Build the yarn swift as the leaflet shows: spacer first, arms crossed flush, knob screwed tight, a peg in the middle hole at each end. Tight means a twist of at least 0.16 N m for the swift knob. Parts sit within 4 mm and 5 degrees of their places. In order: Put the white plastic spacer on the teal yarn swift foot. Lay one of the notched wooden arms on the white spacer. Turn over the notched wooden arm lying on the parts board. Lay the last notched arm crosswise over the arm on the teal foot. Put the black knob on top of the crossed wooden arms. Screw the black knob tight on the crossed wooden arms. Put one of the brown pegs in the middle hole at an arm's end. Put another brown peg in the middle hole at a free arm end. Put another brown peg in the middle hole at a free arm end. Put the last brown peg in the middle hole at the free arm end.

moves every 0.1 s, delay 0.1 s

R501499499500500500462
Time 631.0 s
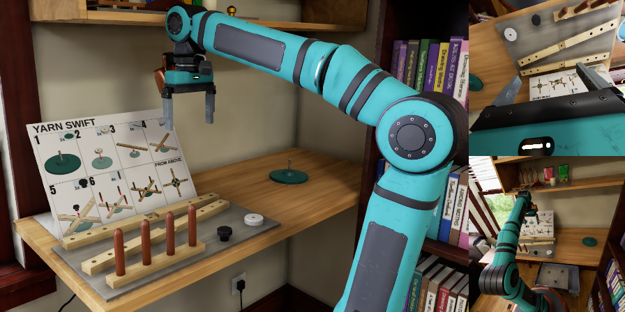C516 R478557495500600500428500431110

R506502500501501501500
R514508500503502502500
R526518501506504504500
R538529502511506506500
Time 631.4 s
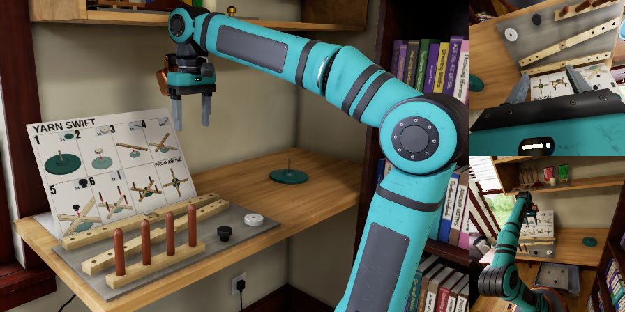C516 R480559495499600501427500432072

R543539504515508509500
R544544505518510510500
R541545505519511512500
R537545505520511512500
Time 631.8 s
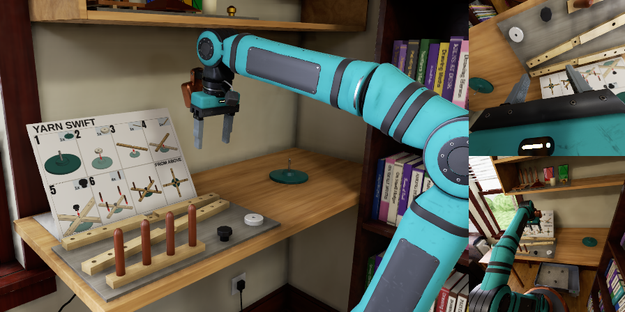C516 R493571496490598517421503439072

R535543505520511512500
R534543505520512512500
R535544505520512512500
R538547505521512512500
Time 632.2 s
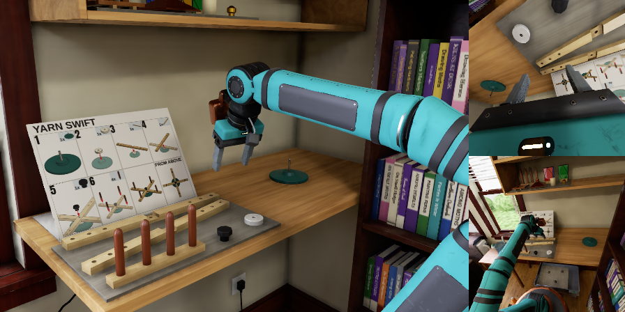C516 R504585499481591538414503450072

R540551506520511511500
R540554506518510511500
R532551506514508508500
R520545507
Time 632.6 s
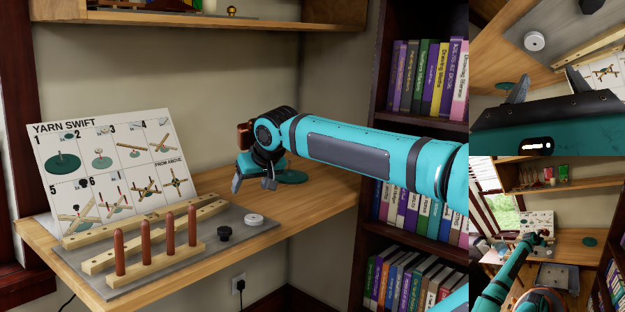C516 R516601501476578558408501461072

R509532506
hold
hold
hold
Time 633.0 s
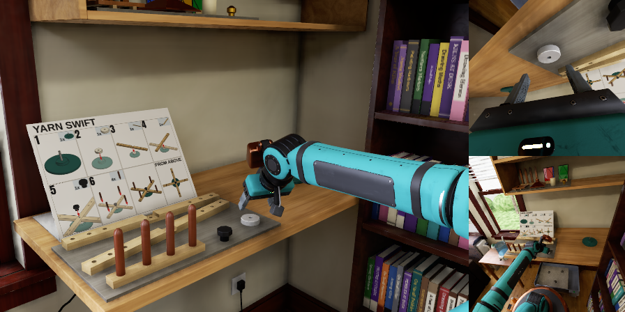C516 R520611502476574562407500464072

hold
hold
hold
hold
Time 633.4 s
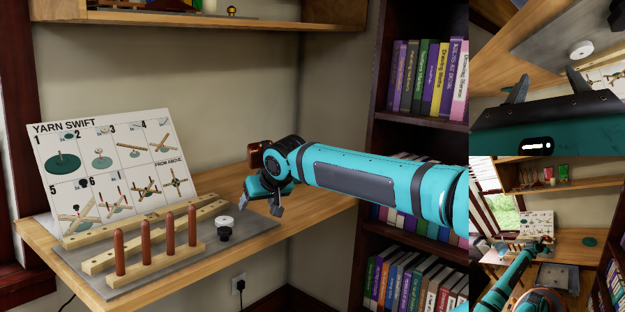C516 R520611502476574563407500464072

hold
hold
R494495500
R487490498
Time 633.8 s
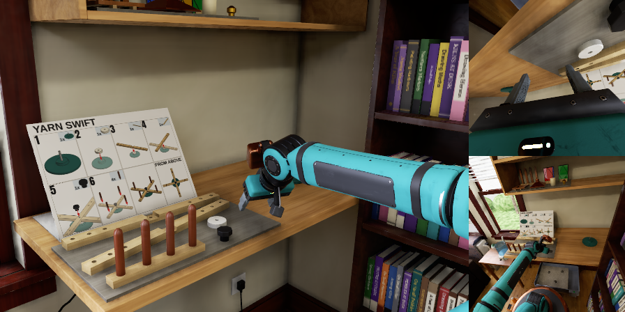C516 R520611502476574563407500464072

R474488496
R463489493
R453495491
R447501490
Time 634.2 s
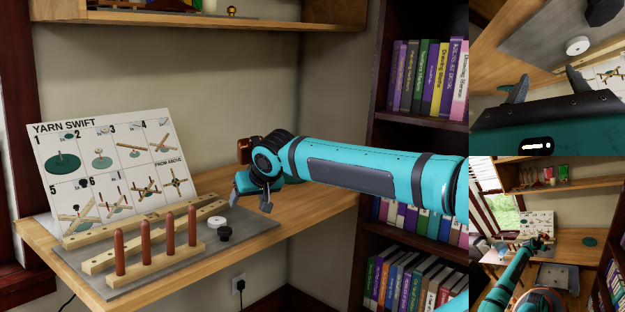C516 R512608501476574563407501464072

R452507491
R463512493
R477511495
hold
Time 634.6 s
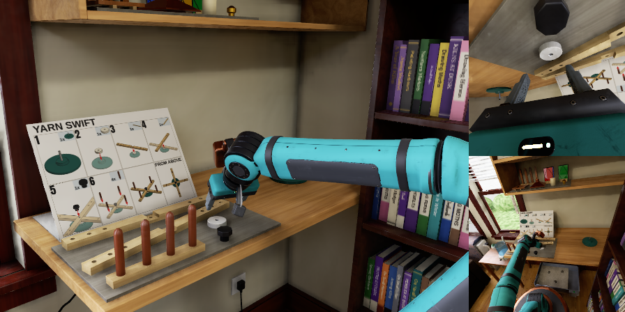C516 R498610498476574563407501464072

hold
hold
hold
R498506502
R497513504
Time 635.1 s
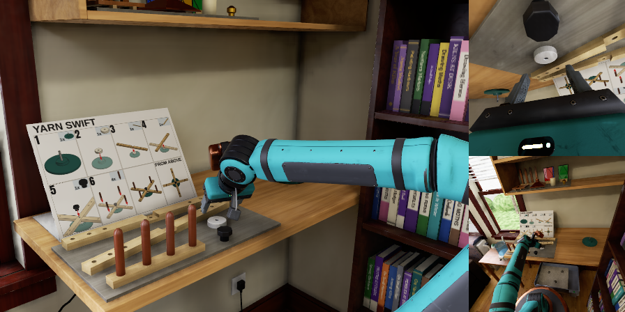C516 R496611497476574563407500464072

R496520506500500501500
R495523506
R496521506
R497519505
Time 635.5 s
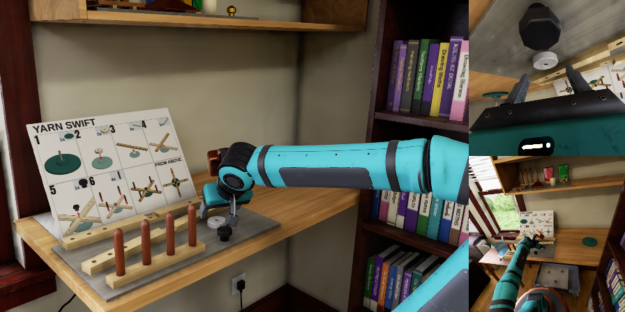C516 R495616499475574562407500464072

R499512503
hold
R500502500
hold
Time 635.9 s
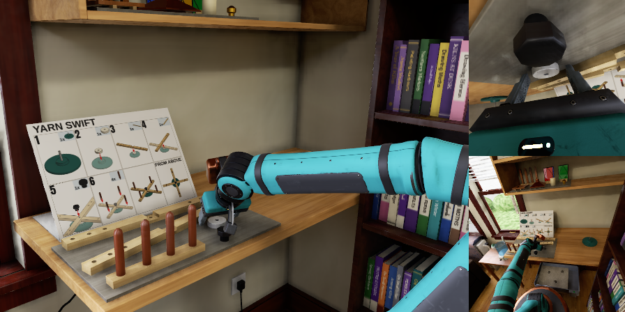C516 R494621500475574563407499464072

hold
hold
R500499499500500500460
R500499499500500500460
R500499500500500500460
